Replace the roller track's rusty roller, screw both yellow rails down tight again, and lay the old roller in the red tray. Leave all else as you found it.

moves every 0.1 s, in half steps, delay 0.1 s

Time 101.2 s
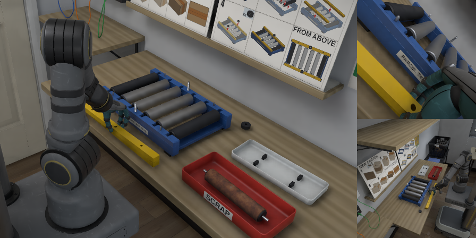C534 R458686507500600500572500569019t513521605i518553605m503554605e449584431

R502476500
R502462500e559502475
R502448500e570506468
R502448500
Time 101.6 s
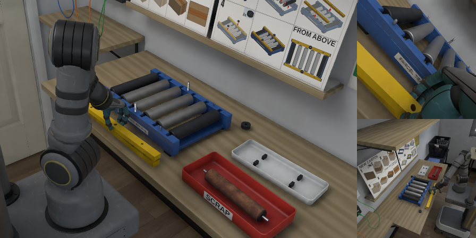C534 R458683507500600500572500569019t513521605i518553605m503554605e454584429

R502460500
hold
hold
hold
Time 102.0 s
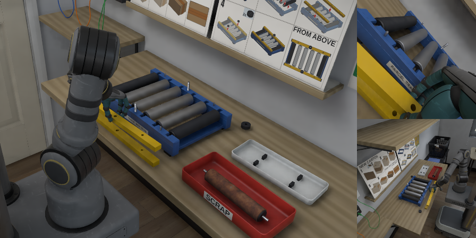C534 R458676507500600500572500569019t513521605i518553605m503554605e463586425

hold
hold
Rt502514496
hold
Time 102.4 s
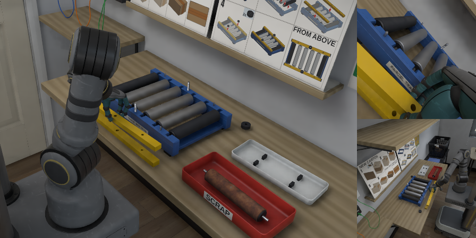C534 R458676507500600500572500569019t513521605i518553605m503554605e463586425

hold
R500478500500502500500
R504456502498504500500
R517432515496506498500
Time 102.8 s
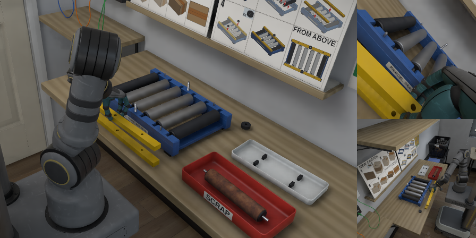C534 R458673507500600500573500568019t513521605i518553606m503554605e465586423

R536424530496508498500
R559444553
R578472568498504500500
R584492574
